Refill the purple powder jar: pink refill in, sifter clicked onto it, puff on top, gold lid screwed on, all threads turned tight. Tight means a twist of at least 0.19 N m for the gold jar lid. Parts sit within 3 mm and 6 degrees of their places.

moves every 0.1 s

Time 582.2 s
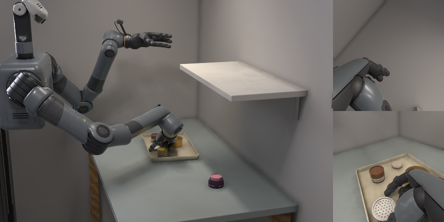C516 R487682746443576529554508584034t517512624i527580625m506544575r487541566e437639649 L492574778582511443442504418096t517513622i529394624m506393625r482393621e399649805

Rt500505500i500495500
hold
Rt500505500i500495500
R500500500i499494500
Rt500501500i500498500
Rt500505499i500495499m500500498r500500499
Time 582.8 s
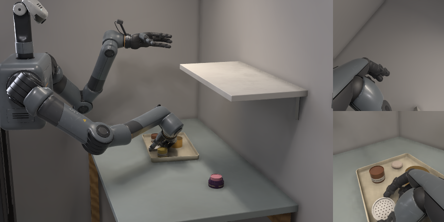C516 R487682746443576529554508584028t517515624i526575625m506544575r487541566e437639649 L492574778582511443442504418096t517513622i529394624m506393625r482393621e399649805

Rm500500497r500500497
Rt500507499i500494499
Rm500500497r500500497
Rm500500497r500500497
Rm500500497
hold
R500498500m500500497r500501498
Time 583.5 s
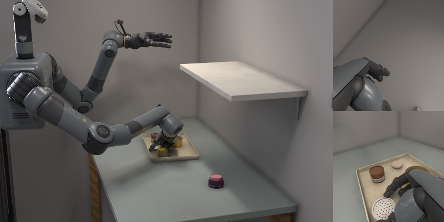C516 R487682746443576530554508584027t517515623i526574625m506544569r487541561e437639649 L492574778582511443442504418096t517513622i529394624m506393625r482393621e399649805

R500489499500502500500e502495491
R501478496500505499500e502495484
R504472486500510500500
R507472476500514500500
R510481469500517500500
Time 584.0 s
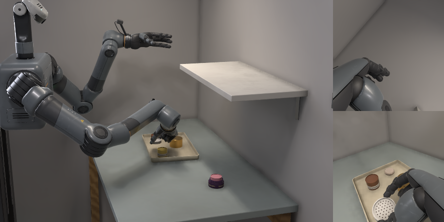C516 R489671740448577537566508575027t516515623i526574625m506544567r487542560e436638638 L492574778581511443442504418096t517513622i529394624m506393625r482393621e399649805

R511492465500518500500
R512499464501518500500
R512500464501518500500
R512501464500518501500
R512501463500518501500
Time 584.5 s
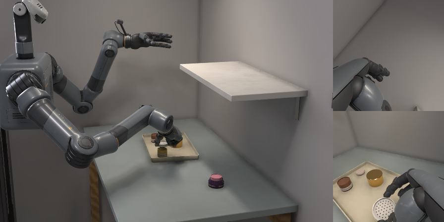C516 R496669721464576553587508548027t516515623i526574625m506544567r487542560e426640621 L492574778581511443442504418096t517513622i529394624m506393625r482393621e399649805

R512501464500518500500
R512501464500518500500
R511501464500518500500
R512501465500518500500
R512501465500518500500
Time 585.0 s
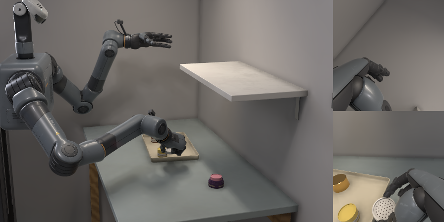C516 R503669703482576562598508519027t516515623i526574625m506544567r487542560e416642611 L492574778581511443442504418096t517513622i529394624m506393625r482393621e399649805

R512501465499519500500
R511500465499519500500e485503491
R511501466500518500500e486503493
R512501466500518500500t502506500
R512501466500518500500
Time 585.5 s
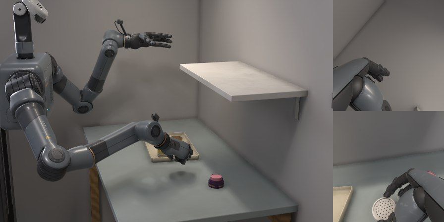C516 R510670684504576564598508484027t516515623i526574625m506544567r487542560e407645606 L492574778582511443442504418096t517513622i529394624m506393625r482393621e399649805

R512501466500518500500
R512501466500518500500
R511501467500518500500
R511501469499518500500
R509500475499514500500
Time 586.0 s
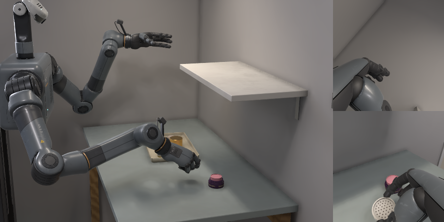C516 R517670665526576559587509451027t517515624i526574625m506544567r487542560e403648608 L492574778582511443442504418096t517513622i529394624m506393625r482393621e399649805

R507500481500510499500
R504501490500506500500
R501500497
hold
hold
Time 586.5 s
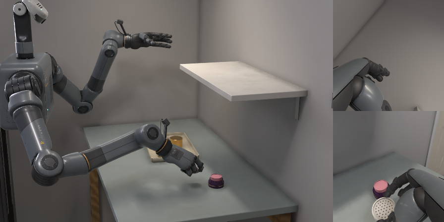C516 R520670658533576555580508440027t517515624i526574625m506544567r487542560e402649609 L492574778582511443442504418096t517513622i529394624m506393625r482393621e399649805

R509500499e507496500
R518500497
R524499496
R525499496
R526499496
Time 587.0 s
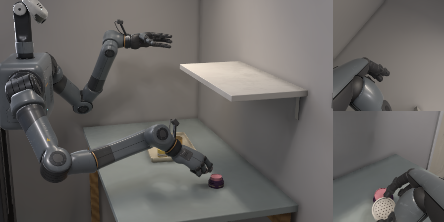C516 R529670656533577555580509441027t517515624i526574625m506544567r487542560e410647611 L492574778582511443443504418096t517513622i529394624m506393625r482393621e399649805

R526500496
R523502496
R519504497
R511506499
R504508499
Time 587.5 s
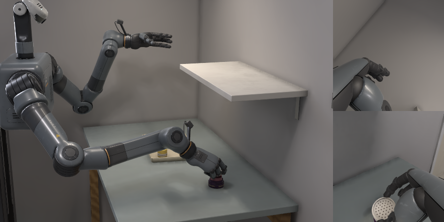C516 R541672655533576556580509441027t517515624i526574625m506544567r487542560e418645616 L492574778582511443443504418096t517513622i529394624m506393625r482393621e399649805

R501508499
R500508500
hold
hold
hold
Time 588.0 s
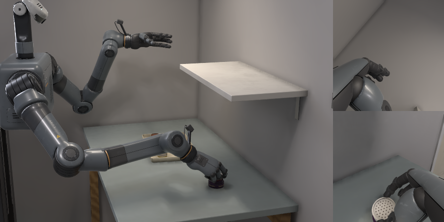C516 R541675655533576555580508440027t517516624i526574625m506544567r487542560e418646617 L492574778582511443442504418096t517513622i529394624m506393625r482393621e399649805

Rt501504499i500496499
Rt500501500i500499500
Rt500499500i500501500
Rt500499500i500501500
Rt500498500i500502500
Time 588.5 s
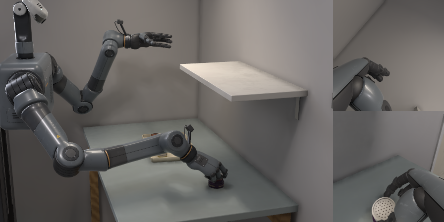C516 R541675654533576555580508440029t517514624i526576625m506544567r487542560e418646617 L492574778582511443442504418096t517513622i529394624m506393625r482393621e399649805

Rt500497500i500502500
Rt500495500i501507500m500500501r500500501
Rt500497500m500500504r500499504
Rm500500506r500499505
Rm500500506r500499505
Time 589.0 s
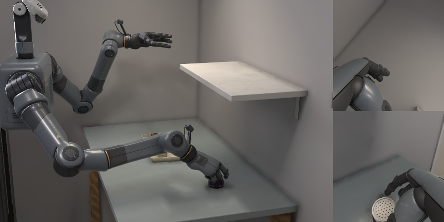C516 R541675654533576555580508440037t517510624i527582625m506544570r487541563e418646617 L492574778582511443442504418096t517513622i529394624m506393625r482393621e399649805

R500499500499500500500m500500504
R500494500497500501500r500500502
R501488500493500503500m500500501
R506486499489500506500e518484501
R512488497487500507500e525479506
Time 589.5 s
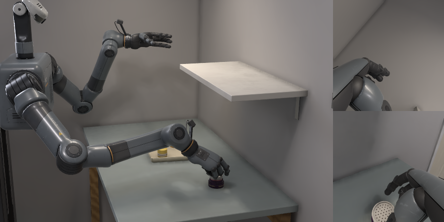C516 R542671654529583547580506440037t517510624i527583625m506544574r487540566e422642617 L492574778582511443442504418096t517513622i529394624m506393625r482393621e399649805

R519492493486500508500
R521497492486500508500
R516502494487500507500
R508507497490500505500
R503509499494500502500
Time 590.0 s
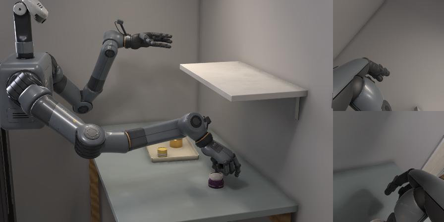C516 R550671650517595526579502439037t517510624i527583625m506544574r487540566e434632625 L492574778582511443443504418096t517513622i529394624m506393625r482393621e399649805

R501510500
R500511500
R499515500500501501500
R500519500t499501500
R500523500
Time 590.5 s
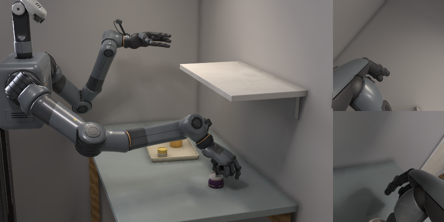C516 R550673650517595525579502438038t518509623i527583625m506544574r487540566e435632627 L491573778582510443442504418096t517513622i529394624m506393625r482393621e399649805

R500527500499500500500
R500530500t498502501
Rt497502501
R500529501
R500529502t495502501
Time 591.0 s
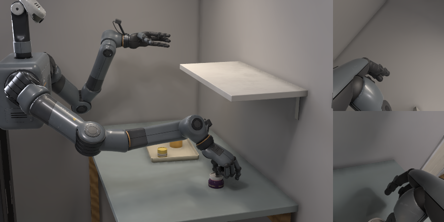C516 R550673650516595527579503439038t519509623i527583625m506544574r487540566e435632628 L490573778582510443442504418096t517513622i529394624m506393625r482393621e399649805

Rt495503501
R500527501 L506502500
R500519501t495502501
R500509500 L507503498
R500500499 L506502498
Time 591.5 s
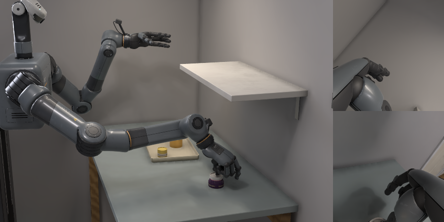C516 R550673651515595526579504439035t516512624i527583625m506544574r487540566e435632628 L491574779582511443443504418096t517513622i529394624m506393625r482393621e399649805

R500493499t497500500
R498487503 L500499500
R495485508499498498500t502497499i500497500 L499499500
R490491522500495499500t503499499i500496500e498500496
R487498536501492500500t503501500e497503499
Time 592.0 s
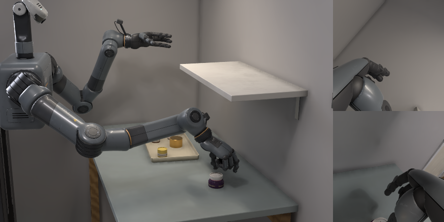C516 R548667655516595525581502441036t515510624i527581625m506544574r487540566e435632626 L492574778582511443443504418096t517513622i529394624m506393625r482393621e399649805

R484500546502490501500t502500500i500499500e498506503
R482500551502489501500t501505500i500495500m500500499r500500499
R481499552502489500500t500501500i500499500m500500501r500500501
R481499551502490500500t500502500i500498500m500500501r500500501
R482500550502490500500t500501500i500502500m500500501r500500501
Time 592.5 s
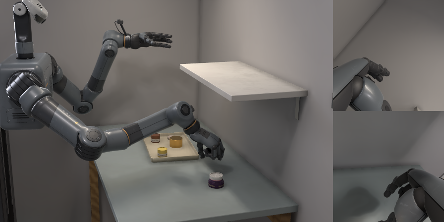C516 R538667682510595530591504458031t517513624i526577625m506544575r487540567e434636630 L492574778582511443442504418096t517513622i529394624m506393625r482393621e399649805

R482500551502489500500
R482500550502489500500e504502514
R482499550501489501500e505500515
R482499550502489501500e505501518
R482499550502489500500e504502519
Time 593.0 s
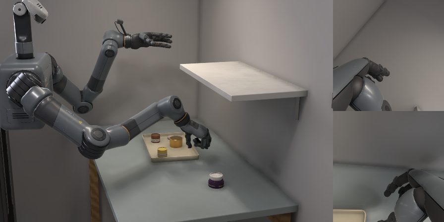C516 R528667710503594535597505478031t517514624i526579625m506544575r487540567e436638638 L492574778582511443442504418096t517513622i529394624m506393625r482393621e399649805

R482500550502490500500e504501521
R482500551502490500500e504499523
R482499550502489500500
R482499550502489500500
R482500551502490500500
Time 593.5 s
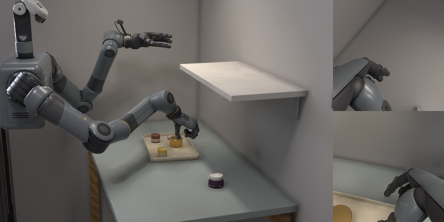C516 R519667735496593537600505496031t517514624i526579625m506544575r487540567e438638651 L492574778582511443443504418096t517513622i529394624m506393625r482393621e399649805

R482500550501490500500
R482499550501489500500e507488524
R483499547502490500500e509483521
R486499538502492500500e504488520
R490499528502494500500e500494518
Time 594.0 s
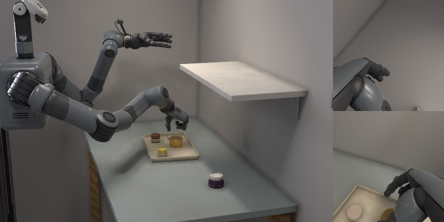C516 R509667762489592538599506515031t517514624i526579625m506544575r487540567e440632665 L492574778582511443443504418096t517513622i529394624m506393625r482393621e399649805

R494499515e500497510
R498500504e500500502
R501500499500500500500
hold
R500501501
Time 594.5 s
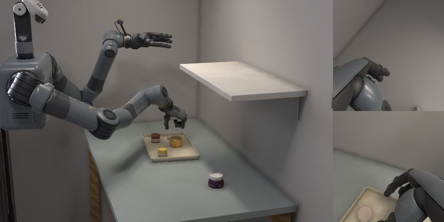C516 R507667768487591538598506519031t517514624i526579625m506544575r487540567e440631667 L492574778582511443442504418096t517513622i529394624m506393625r482393621e399649805

R498507506
R497514511
R496519516
R496522517
R496521515
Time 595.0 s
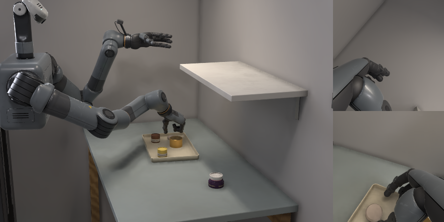C516 R506675774487592538598506519031t517514624i526579625m506544575r487540567e438632674 L492574778582511443443504418096t517513622i529394624m506393625r482393621e399649805

R497519510
R499515505
R499511502
R499506501
hold
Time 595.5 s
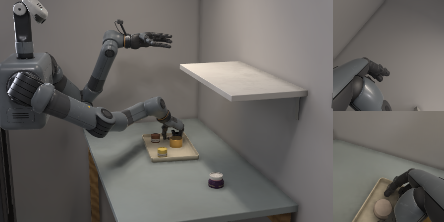C516 R505682777487591538598505519031t517514624i526578625m506544575r487540567e436634678 L492574778582511443442504418096t517513622i529394624m506393625r482393621e399649805

hold
R500501500t500503500i500497500
Rt500505500i500495500
hold
Rt500505500i500495500
Ri499495500
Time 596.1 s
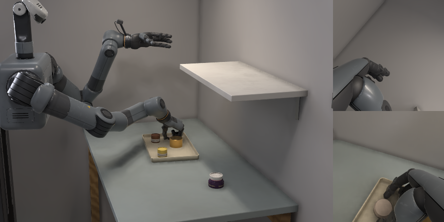C516 R505682777487591538598505519024t518518624i526573625m506544575r487540567e436634678 L492574778582511443442504418096t517513622i529394624m506393625r482393621e399649805

Rt499504500i499495500
Rt499505500i499494500
Rt499505500i499494500
Rt500504499i500497499m500500499r500500499
Ri500497499m500500497r500500497
hold
Rm500500497r500500497
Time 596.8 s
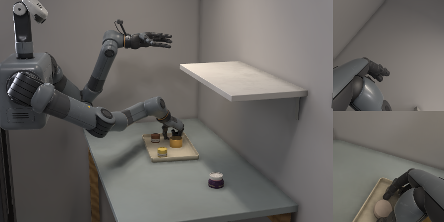C516 R505682778487591538598506519021t517519624i526569625m506544572r487540564e436634678 L492574778582511443442504418096t517513622i529394624m506393625r482393621e399649805

Rm500500498
hold
L500500500
R500499500
R500490499500501500500
R501478496500503500500
R502470484500506500500
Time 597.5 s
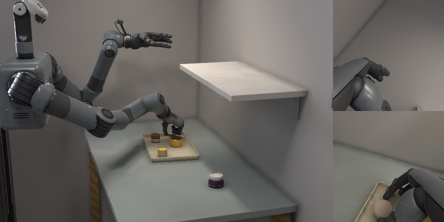C516 R505675776488591539599506516021t517519623i526569625m506544571r487540563e436633677 L492574778582511443442504418096t517513622i529394624m506393625r482393621e399649805

R504469472500510500500e509500473
R506480460500513501500
R508492451500514501500
R508499448500515500500
R508500448500515500500
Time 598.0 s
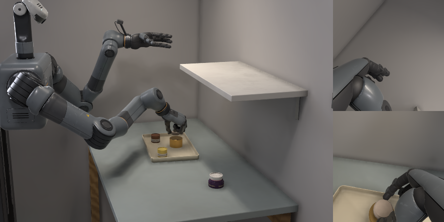C516 R509668755497591541600506494021t517519623i526569625m506544571r487540563e438638660 L492574778581511443442504418096t517513622i529394624m506393625r482393621e399649805

R508500448500515500500e494509467
R508500447499515500500e494507468
R508500447499515501500e492507471
R508500448500515501500e491507473
R508500449500515500500e491505475
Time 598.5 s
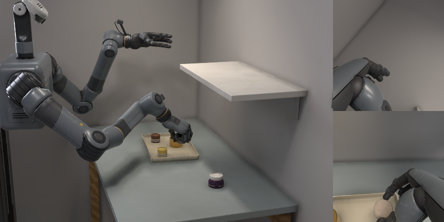C516 R514668724510591540593506463021t517519623i526569625m506544571r487540563e433642643 L492574778581511443442504418096t517513622i529394624m506393625r482393621e399649805

R508500449499515500500e491504476
R508500448499515500500e491503478
R509500448500515500500e490502479
R509500449500515500500e491501480
R508500450500515500500e492500482
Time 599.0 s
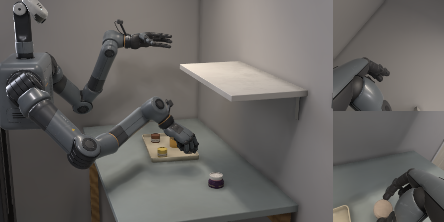C516 R519668695521591535579506438021t517519623i526569625m506544571r487540563e428644630 L492574778581511443442504418096t517513622i529394624m506393625r482393621e399649805

R508500449499516500500e492500483
R508499449499516500500e493499485
R509499450500515500500e493498486
R508499453500514500500e494498488
R506500462500511500500e496498491
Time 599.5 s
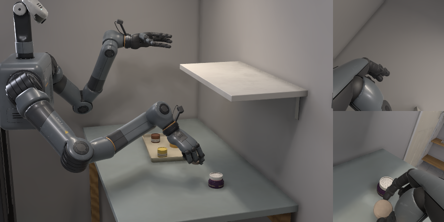C516 R524667668530591528558506419021t517519623i526569625m506544571r487540563e424643622 L492574778582511443442504418096t517513622i529394624m506393625r482393621e399649805

R505500472499508500500
R503500485499505500500
hold
R500500500
hold
R501500500
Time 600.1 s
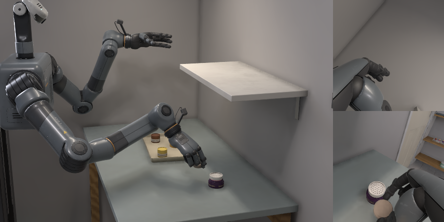C516 R525667662531591526553505416021t517519623i526569625m506544571r487540563e423643620 L492574778582511443442504418096t517513622i529394624m506393625r482393621e399649805

R509500496
R517500492
R522500489
R525500488
R524502488
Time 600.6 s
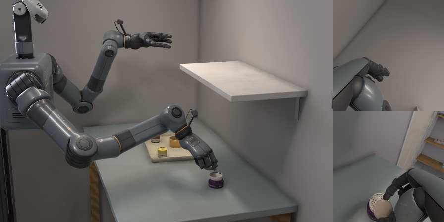C516 R535668657531591526554506416021t517519623i526569625m506544571r487540563e427640622 L492574778582511443443504418096t517513622i529394624m506393625r482393621e399649805

R521503490
R514506493
R506509497
R502509499
R500508500
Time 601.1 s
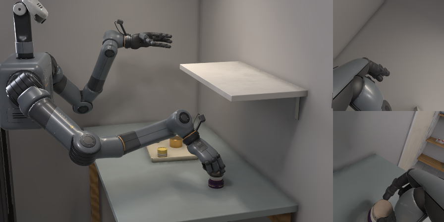C516 R541671655531591526554506416021t517519623i526569625m506544571r487540563e430639625 L492574778582511443442504418096t517513622i529394624m506393625r482393621e399649805

R499505500
hold
R500500500
hold
Rt501503500m500500499r500500499
Rt500501500i500499500r500500499
Rt500499500i500501500m500500501r500500501
Rt500499500i500502500m500500501r500500501
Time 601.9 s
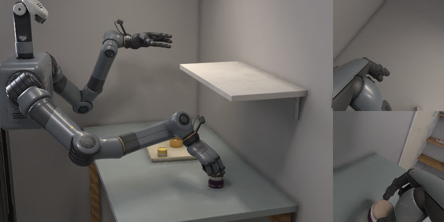C516 R540673655531591526553505416023t517518624i526570625m506544571r487540563e429639625 L492574778582511443442504418096t517513622i529394624m506393625r482393621e399649805

Rt500498500i500502500
Rt500497500i500503500
Rt500495500i501507500m500500501
Rt500497500m500500502r500500502
Rt500499500m500500503r500500503
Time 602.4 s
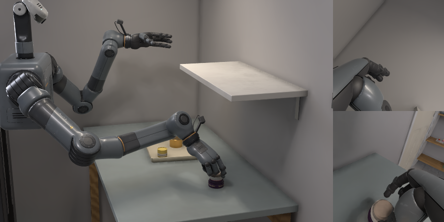C516 R540673655531591526553505416030t517514624i526578625m506544572r487540564e429639625 L492574778582511443442504418096t517513622i529394624m506393625r482393621e399649805

hold
R500499500m500500502
R499494502500499500500r500500501e502496497
R498489506500497500500t500498500i500502500
R495489515498493500500t500492500i501508500
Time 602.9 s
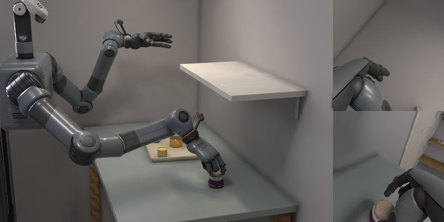C516 R540670657531591527556505418032t517513624i526579625m506544575r487540567e430638624 L492574778582511443442504418096t517513622i529394624m506393625r482393621e399649805

R492493524496488500500t500490500i501510500
R490496532495484501500
R488496536495482501500
R488495538495482500500t500498500e502498500
R488496537495482500500
